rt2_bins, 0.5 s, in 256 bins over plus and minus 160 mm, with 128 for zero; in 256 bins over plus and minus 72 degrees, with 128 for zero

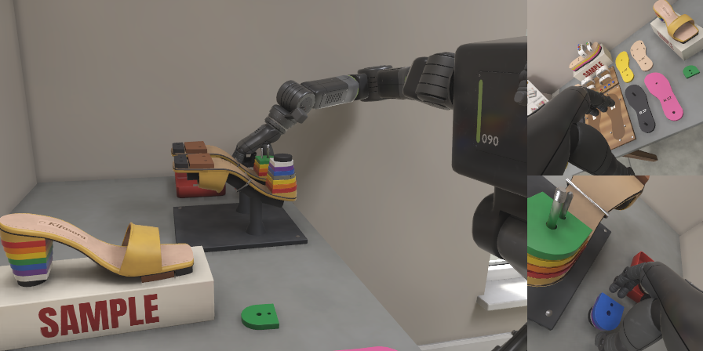R 387 -445 44, 0 0 -100, 99 -13 0, 58, tips 15 10 125, 24 83 125, 7 83 126, -9 40 66, -21 39 59. L 324 264 316, 0 0 -100, -100 0 0, 96, tips 15 12 123, 21 -106 124, 4 -106 125, -13 -107 122, -28 -104 102. Base. Camera 708 534 343, -32 -91 -27, -94 33 1

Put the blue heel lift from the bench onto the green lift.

0 129 128 124 128 128 128 116 128 130 128 128 125 128 128 124 128 128 128 128 128 128 128 128 128 128 128 128 128 0 128 128 128 128 128 128 128 128 128 128 128 128 128 128 128 128 128 128
